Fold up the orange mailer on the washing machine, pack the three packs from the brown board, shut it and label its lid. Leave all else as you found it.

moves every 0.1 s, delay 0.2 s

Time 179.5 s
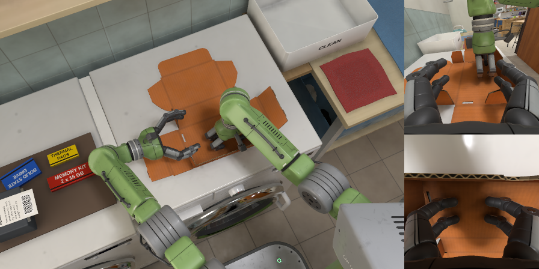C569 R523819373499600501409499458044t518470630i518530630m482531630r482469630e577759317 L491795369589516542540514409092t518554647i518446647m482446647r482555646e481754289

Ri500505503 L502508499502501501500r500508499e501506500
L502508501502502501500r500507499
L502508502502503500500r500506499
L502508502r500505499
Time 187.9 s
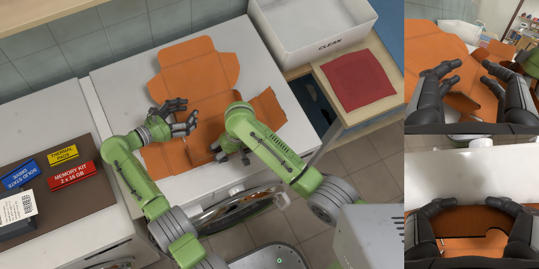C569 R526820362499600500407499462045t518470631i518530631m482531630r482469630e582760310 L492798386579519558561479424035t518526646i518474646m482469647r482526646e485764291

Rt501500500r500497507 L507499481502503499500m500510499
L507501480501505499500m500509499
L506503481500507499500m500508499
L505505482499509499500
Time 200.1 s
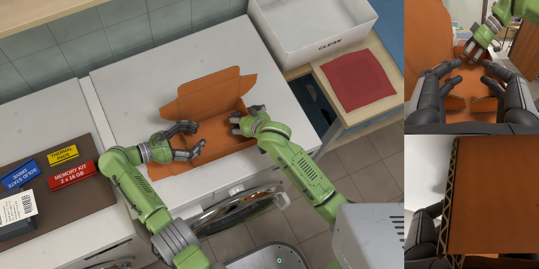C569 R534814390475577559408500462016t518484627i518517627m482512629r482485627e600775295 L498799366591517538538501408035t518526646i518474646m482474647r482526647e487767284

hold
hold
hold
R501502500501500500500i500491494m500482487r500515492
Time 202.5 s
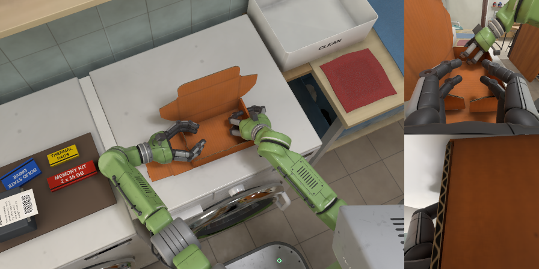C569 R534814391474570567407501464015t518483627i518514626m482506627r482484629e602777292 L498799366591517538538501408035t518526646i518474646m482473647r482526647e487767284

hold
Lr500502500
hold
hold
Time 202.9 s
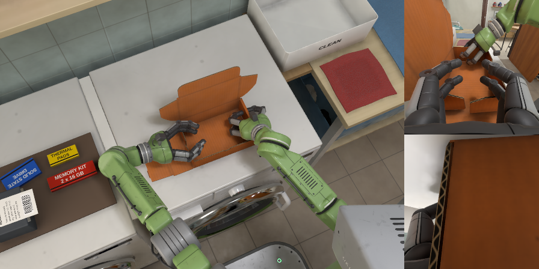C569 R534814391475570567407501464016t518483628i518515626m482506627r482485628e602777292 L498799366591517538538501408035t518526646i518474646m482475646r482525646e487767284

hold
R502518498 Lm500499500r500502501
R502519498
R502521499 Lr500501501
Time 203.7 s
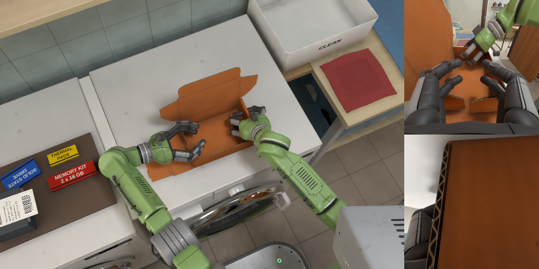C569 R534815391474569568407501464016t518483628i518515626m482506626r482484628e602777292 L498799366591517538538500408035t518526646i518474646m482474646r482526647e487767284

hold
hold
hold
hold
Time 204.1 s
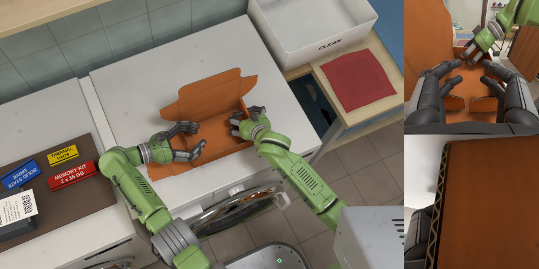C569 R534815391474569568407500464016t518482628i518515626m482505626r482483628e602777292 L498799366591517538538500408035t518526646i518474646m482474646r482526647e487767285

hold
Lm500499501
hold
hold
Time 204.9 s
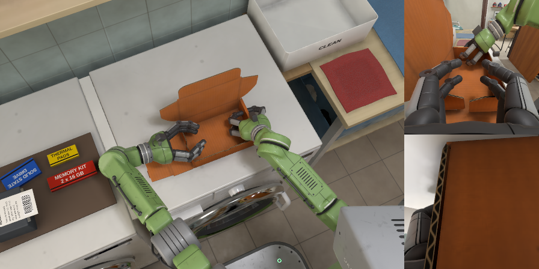C569 R534815391474569568407500464016t518482628i518515626m482505626r482483628e602777292 L498799365591517538538500408035t518526646i518474646m482473647r482526647e487767284

R504529499 Lm500500499
hold
hold
Lr500501500
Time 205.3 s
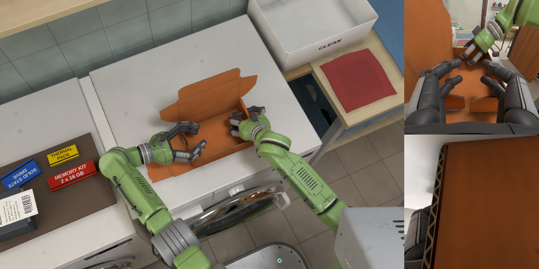C569 R533815391473569567407499463017t518482628i518515626m482505626r482483628e602777292 L499799365591517538538500408035t518526646i518474646m482474647r482527647e487767284

hold
Lm500498500
Lr500500499
hold
Rt500501499i500501500m500499499r500509497 Lm500498501
R505528499504498500500t500499500i500503501m500501500r500507498
R505526500503498500500t500498501i500505502m500502502r500505499 Lm500497501r500501501
R505522500502498500500i500505502m500503502r500504499
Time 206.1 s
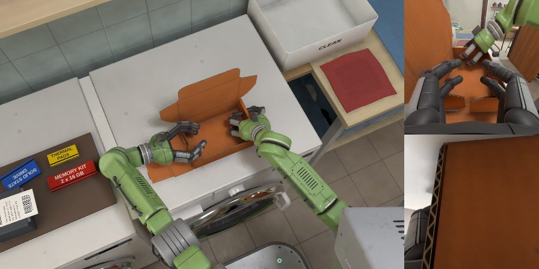C569 R533815391473569567407499463018t518481628i518515626m482505626r482483628e602777292 L499799365591517538538500408035t518526646i518474646m482475646r482526646e487767284

R505517500501498500500t500498501i500505501m500504502 Lr500500501
R503512502500498500500i500503501r500503500
R502507502500497501500i500503502m500503501r500502500
R502503501499497501500t500504501i500498502m500497501r500507500
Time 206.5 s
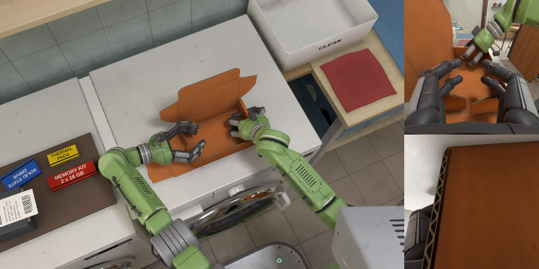C569 R534816390475573564407501463024t518479629i518520627m482508628r482483628e601776293 L498799365591517538538500408035t518526646i518474646m482475647r482527647e487767284

R501501502499497501500t500504500 Lr500498500
Rr500506499 L501506500
Rt500502500r500505499 Lm500496500r500498500
Lr500498500
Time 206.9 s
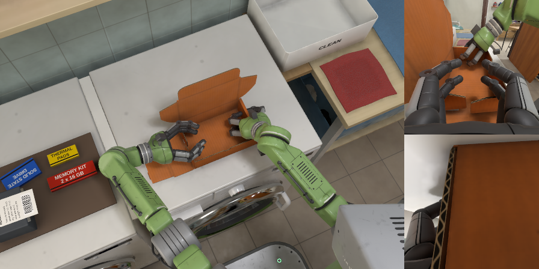C569 R534816390474575562408500461021t518482629i518519629m482508629r482485629e600776294 L498799366591517538538500408035t518526646i518474646m482475647r482527647e487768284

R500500500500500500500 L500500500500500500500
Lr500498500
hold
hold
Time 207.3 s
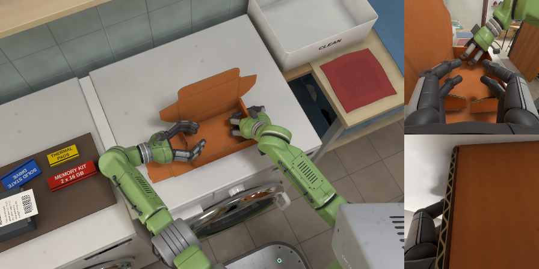C569 R534816390475575561408500462019t518483629i518518629m482508630r482486630e601776294 L498799366591518538539500408035t518526646i518474646m482473647r482526647e487767284

hold
Lm500499500
hold
Lm500501500
L501502499
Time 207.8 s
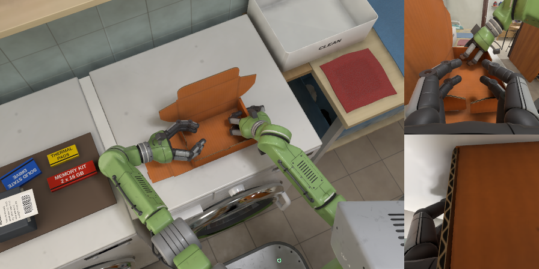C569 R534816391474575561408500461019t518483629i518518629m482508630r482486630e601776294 L498799366591518538539500408035t518526646i518474646m482472647r482525647e487768284

R501501499 L501504497500500498500
R502500499500499500500 L502507495501501498500m500501500r500500499
R502499499 L502507495501501498500
R501498500499499500500 Lr500502500
R500497500 L502507497m500502500
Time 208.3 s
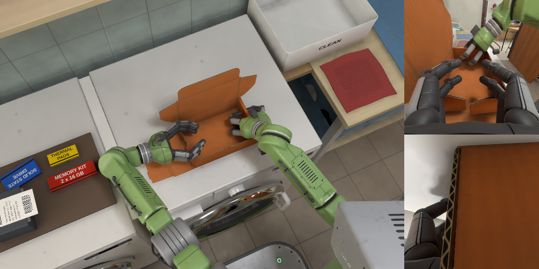C569 R534816391474575561408500461019t518483629i518518629m482508630r482486630e601776294 L498799366591516538538501408035t518526646i518474646m482473647r482524646e487768284

Lr500504501
R500499500 Lr500504501
hold
Lr500504500
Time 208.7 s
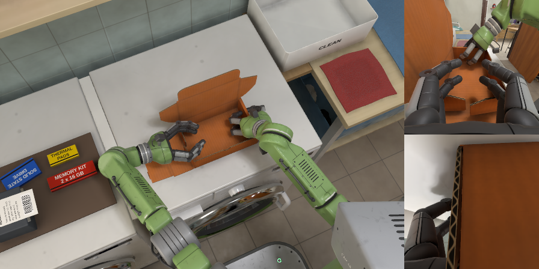C569 R535815390474575560408500460019t518483629i518518629m482509630r482486630e601775294 L498799366591516537538500407035t518526646i518474646m482474647r482524646e487767284

Lr500504500
Lr500505500
R501499500 Lm500501500
hold
Lr500504501
Lm500501500
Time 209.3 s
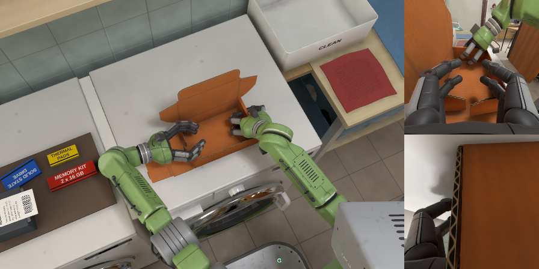C569 R535815390473575560408500460019t518483629i518518629m482509630r482487630e601775294 L498799366591516537538500407035t518526646i518474646m482474647r482526646e487767284

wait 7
Rt500501499i500498499m500494497r500505498
Rt500506497i500491495m500487492r500512493 Lr500502500
Rt500511493i500483490m500480486r500519487
Rt500511494i500483490m500478484r500521486
Ri500489494
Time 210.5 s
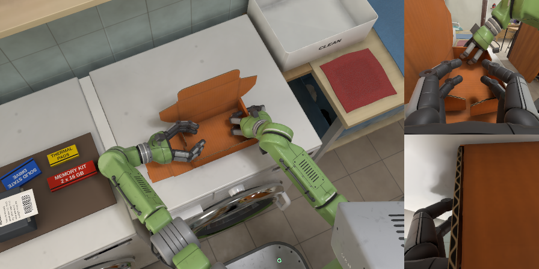C569 R535815391473575560408500460015t518485628i518516628m482509630r482487630e601775294 L498799366591516537538500407035t518526646i518474646m482474647r482527647e487767284

R501500500500500500500i500491496r500521486
hold
Rm500478483
R500499500r500521485
Rt501505497i500495498m500482487r500516489 Lm500500501r500502500
Rt501503499i500498500m500485491r500513492 Lm500499500
R500500500501500501500m500485490 Lm500500499
R500500500503500501500t500503498r500514491 L502507497m500501499
R500501500505500502500i500497499m500484490 L502507498
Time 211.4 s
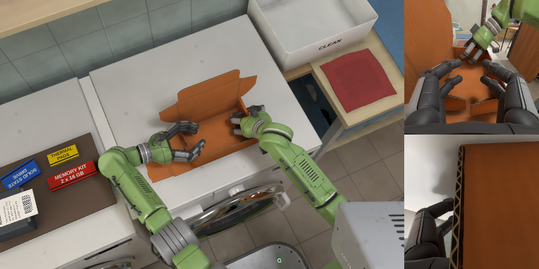C569 R535815391474575560408500460006t519488628i518509625m482509630r482488630e601775294 L498799366591516537538500407035t518526646i518474646m482474647r482526647e487767284

R500501500506500503500i500498499m500485490 L502507499
R499502499507500503500t500502499r500513492
R499502500507500503500t500501500i500500501m500487492r500511493 L502507499
R499505500506500503500i500499500m500486491r500512492 Lm500498500
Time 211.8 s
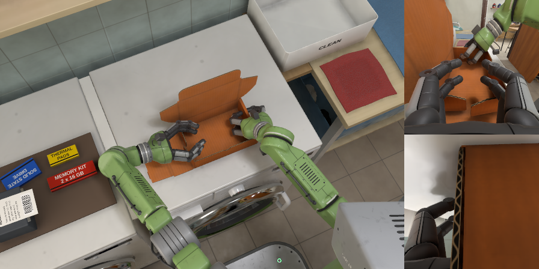C569 R535815391472572563409500460006t519488627i518509625m482508630r482488630e602776292 L498799366591516537538500407035t518526646i518474646m482475646r482527646e487767284

R499508500506500503500 Lm500497501
R499510500m500487491 Lr500500501
R500513500 Lr500499500
R500514500507501503500t500502499m500488492r500512493
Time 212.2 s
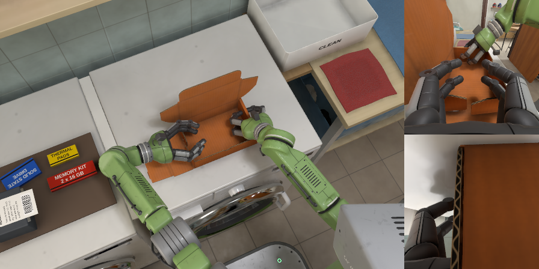C569 R535815391471570565409500459006t519487628i518509626m482508630r482487630e603777292 L498799366591516538538501408035t518526646i518474646m482476646r482528647e487767285

R500515500 Lm500497501r500499500
hold
L501507499m500498500
hold
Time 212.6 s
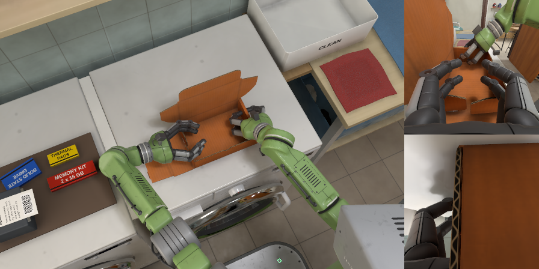C569 R534815391471571565409499459007t519487628i518509625m482508630r482487630e602777292 L499799366591516538538501408035t518526646i518474646m482474647r482526647e487767285

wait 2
R501516500 Lm500499500
R501517500
R502519500
R502521500m500489492
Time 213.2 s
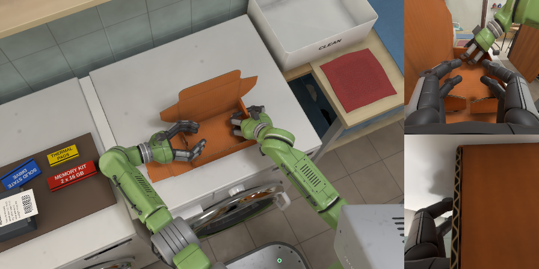C569 R534815391470571564409499459007t519486628i518509625m482507630r482487630e602777292 L499799366591516538538500408035t518526646i518474646m482473647r482526647e487767285

R503522500 Lm500500499
R504523501508501501500i500501500
hold
Lr500500499
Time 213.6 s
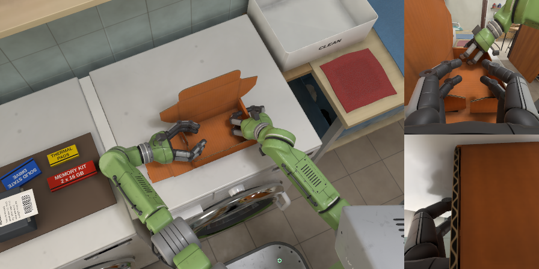C569 R534815391469570564409497459007t519485628i518509625m482507630r482486630e602777292 L499799366591516538538500408035t518526646i518474646m482473647r482526647e486767285

hold
Lm500500501
Lr500501500
hold
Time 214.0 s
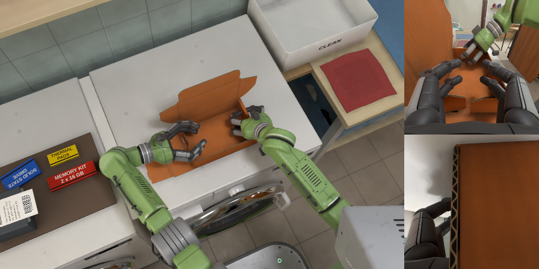C569 R534815391468570564409497459008t519485628i518510625m482507630r482486631e602777292 L499799366591516538538500408035t518526646i518474646m482474646r482525646e486767285

hold
R505523500 L501506500500499499500r500502501
R505522500 L502503500
R505521500 L501498498500498498500
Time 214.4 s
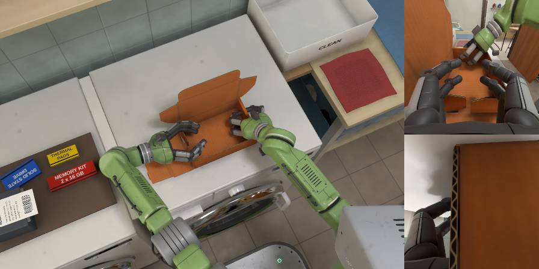C569 R534815391468570564409497458009t519485628i518510625m482507630r482486631e602777292 L499799366591516538538500408035t518526646i518474646m482474647r482525646e486767285

R505519500 L498492496m500501500
R504518500 L492487492501499499500
R504517500508502501500 L486486487
R504516500 L481488482r500499500
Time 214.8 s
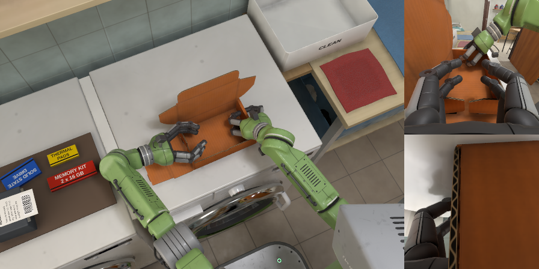C569 R533815391469570564409498458008t519486628i518510625m482508630r482487630e602777292 L498797364590515540540500409035t518526646i518474646m482474647r482527647e488769282

R503515500 L479490481
L483493484
L488495489
L494498495
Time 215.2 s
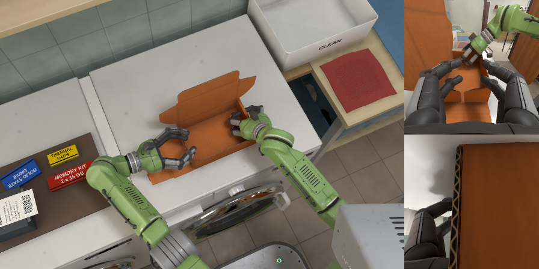C569 R533815391470570565409500458007t519487628i518510625m482508630r482487630e602777292 L491792357590515540541501409035t518526646i518474646m482474647r482526647e487767278

hold
hold
hold
Lt500503501i500497501m500497500r500502500
Lt500514504i500486504m500486503r500514503
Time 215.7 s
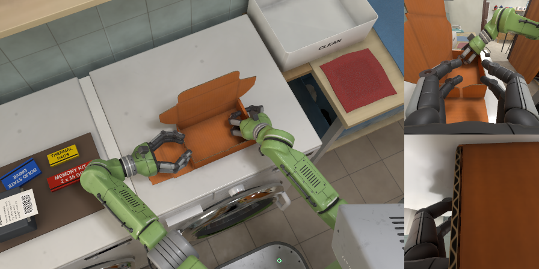C569 R533815391470570565409500458007t519487628i518510625m482508630r482488630e602777292 L488791354590515540540500409035t518526646i518474646m482474647r482526647e486766277

Lt500531504i500469504m500469503r500531503
Lt500539501i500460500m500463501r500538501
Lt500533497i500464496m500464497r500536497
hold
Lt500511497
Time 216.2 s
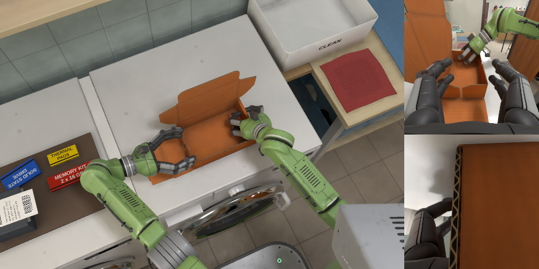C569 R533815391470570565409500458007t519487628i518510625m482508630r482488630e602777292 L488791355590515540540500408089t518553651i518448651m482449650r482551651e486766277

hold
Li500499500
Lt500499500
L499500501501501502500t500490500i500507500m500505500r500495500
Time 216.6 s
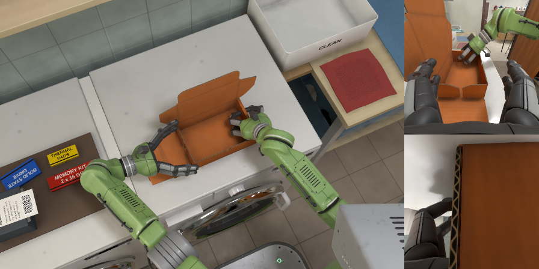C569 R533815391470570565409500458007t519487628i518510625m482508630r482488630e602777292 L488791355590515540540500408126t518575647i518426646m482427647r482573647e486766277

L498501501504503505500t500487500i500512500m500511500r500489500
L495502501508506509500t500488500i500512500m500511500r500489500
L492503501512509513500t500491500i500511500m500510500r500490500
L490503501514511517500t500494500i500512500m500510500r500490500
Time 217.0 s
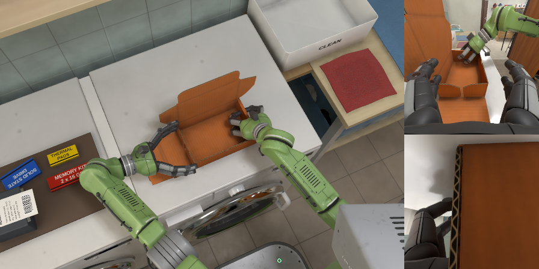C569 R533815391470570565409500458007t519487628i518510625m482508630r482488630e602777292 L488791354591517539539504408119t518567647i518432647m482432647r482569647e485766277

L490504500515511518500t500495500i500512500m500511500r500489500
L491504500516512519500t500495500i500511500m500510500r500490500
L491504500515512519500t500494500i500512497m500510500r500490500
L490503501515512519500t500493500i500512493m500511497r500489497
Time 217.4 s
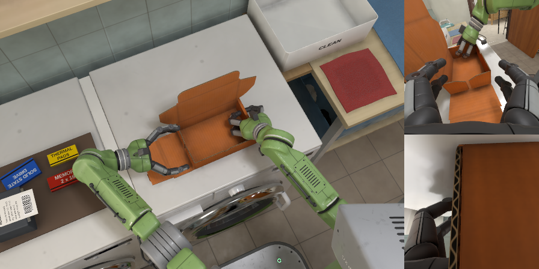C569 R533815391470570565409500458007t519487628i518510625m482508630r482488630e602777292 L484792354590530530522529407095t518557647i518447647m482445647r482555647e481763282

Re507508491 L490504500516512519500t500492500i500512488m500511493r500489493e500494503
L491503500516512519500t500492499i500512487m500512488r500488488e502494501
Re507508491 L491504500515512518500t500491495i500504493m500511486r500489486e504494499
L491504500515512518500t500491492i500504495m500503493r500496493e505498498
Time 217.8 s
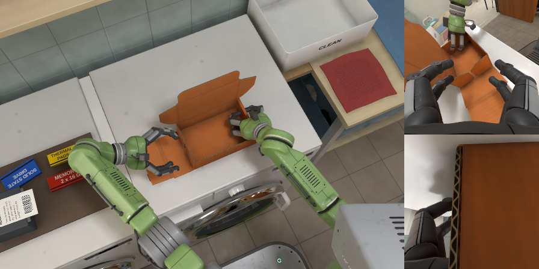C569 R533815391470570565409500458007t519487628i518510625m482508630r482488630e602777292 L480795354584548524494552415071t518549647i518462640m482458645r482542645e480761284

Rr500511493 L491504500516512519500t500491489m500503494r500497494e506503496
L491504500516512519500t500490489i500500499m500499500r500501500
L491504500516512518500t500490497i500507497m500509496r500492496
L491504500516511518500t500503502i500500499m500502499r500499499
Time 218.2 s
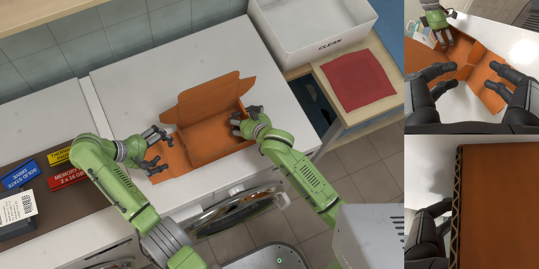C569 R533815391470570565409500458007t519487628i518510625m482508630r482488630e602777292 L475797353573564523465564432053t518538639i518469632m482467633r482533633e482760283

L491504499516511519500t500502500m500501499r500499499
L491505499514511519500t500499496i500499500m500499500r500500499
L492507499510511518500t500492496i500510497m500510497r500490497
L492510499504508517500t500500499i500499500m500499500r500501500
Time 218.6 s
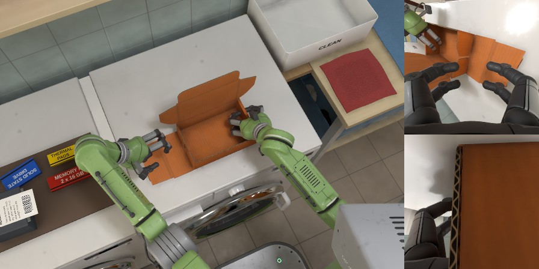C569 R533815391470570565409500458007t519487628i518510625m482508630r482488630e602778292 L471798353558576529438564455047t518534637i518471630m482471630r482529630e486766280

L492513499496504516500t500500498i500498501
L492515499490501516500i500494502
L493517499486499516500
L493517499486498515500
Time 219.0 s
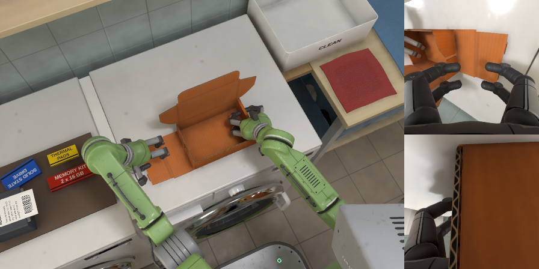C569 R533815391470570565409500458007t519487628i518510625m482508630r482488630e602778292 L467803352541587528419549467042t518531633i518472630m482473630r482528630e489770279

L494517499489499513500
L495516498492500509500
L496514499
L497512499
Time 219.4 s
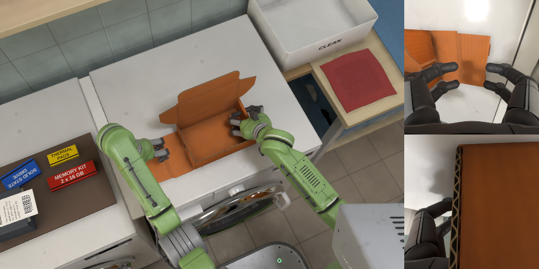C569 R533815391470570565409500458007t519487628i518510625m482508630r482488630e602778292 L463810351522597511412524460045t518530631i518470631m482470630r482530630e492770283

L498509500500499501500
L499505500
hold
hold
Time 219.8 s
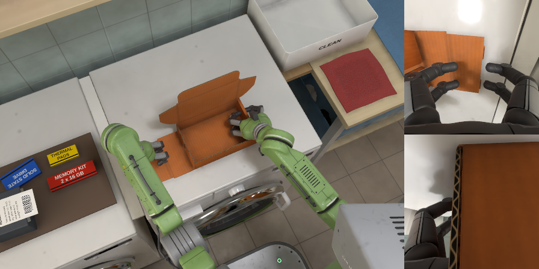C569 R533815391470570565409500458007t519487628i518510625m482508630r482488630e602778292 L462815350518598508411520458045t518530631i518470631m482470630r482530630e492772283

L501501501
hold
L501502501
L501504501
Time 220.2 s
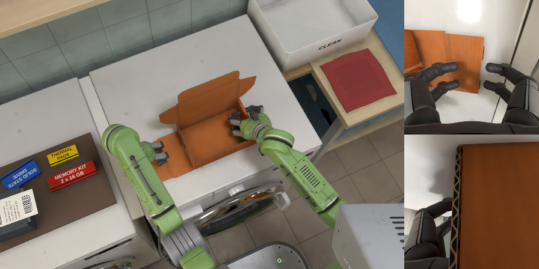C569 R533815391470570565409500458007t519487628i518510625m482508630r482488630e602778292 L462816350517598508411519458045t518530631i518470631m482470630r482530630e492772283

L501506500
L501508500
L503508501
L505506503
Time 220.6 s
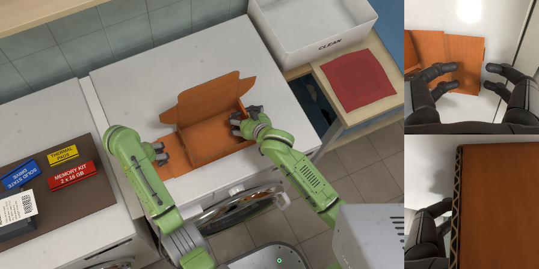C569 R533815391470570565409500458007t519487628i518510625m482508630r482488630e602778292 L462817350517598508411519458045t518530631i518470631m482470630r482530630e492773283

L506503503
L507502503
L507501503
L506501503500500499500r500500501
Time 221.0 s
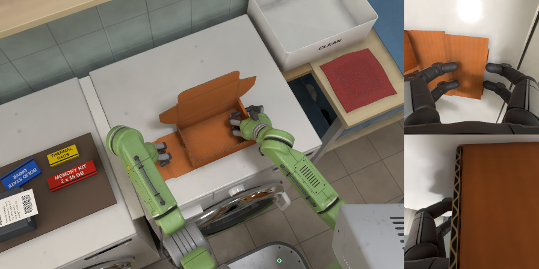C569 R533815391470570565409500458007t519487628i518510625m482508630r482488630e602778292 L464819351517598508411519458045t518530630i518470631m482470630r482531630e493774283

L505500503501500497500i500503499m500503499r500497499
L504497502502500496500t500496499i500506498m500506498r500493498
R503516500 L503494502503500494500t500495499
L503491502503500492500m500504499
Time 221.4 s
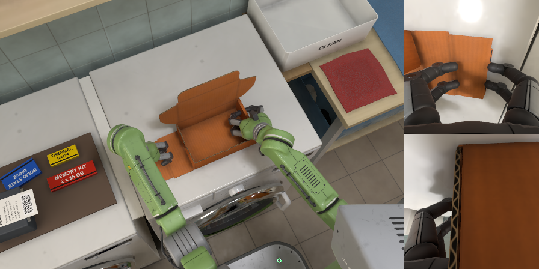C569 R533815391470570565409500458007t519487628i518510625m482508630r482487630e602778292 L465818351519598508411520458047t518534631i518471630m482471630r482533631e494773283

L504489502504500490500
L504489502504500490500r500494499
L505489503505500489500t500496499i500499501m500498501r500495500
L506489503505500489500t500498500i500498501m500497501r500497500e492498498
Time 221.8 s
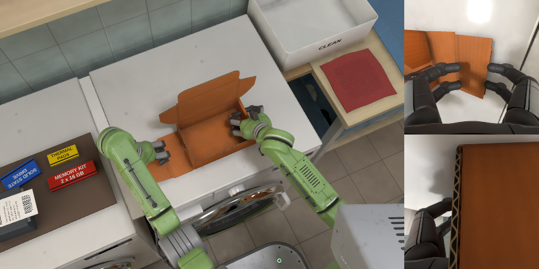C569 R533815391470570565409500458007t519487628i518510625m482508630r482487630e602778292 L465814351529595513414532460041t518533631i518475629m482476629r482531630e491772282

Re508503490 L507488503505500488500i500497501e492499499
L507488504506500486500m500497501r500498500
L508488504506500485500t500498500i500498501r500498500
R503516500507501503500 L509490504506500485500i500499500m500499500r500497500
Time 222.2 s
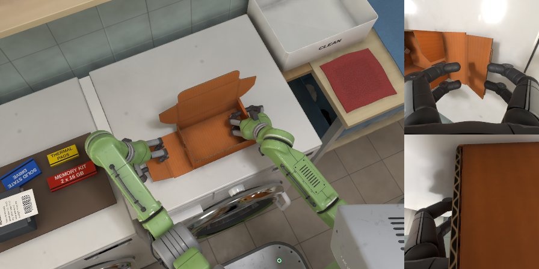C569 R533815391470570565409500458007t519487628i518510625m482508630r482487630e602777292 L466809352543588520420547463043t518533631i518473630m482473629r482532630e488770282

L510491504506500487500t500497500i500501500m500501500
L508494504505500490500r500497500
L507497503503500493500
Li500499500r500499501
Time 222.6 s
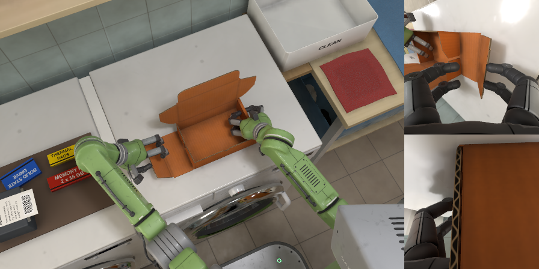C569 R533815391470570565409500458007t519487628i518510625m482508630r482487630e602777292 L468804353558577527430564468042t518531630i518473630m482472630r482530630e484768281

Lt500501500m500499500r500501501
hold
Lt500501500i500499500m500498500
hold
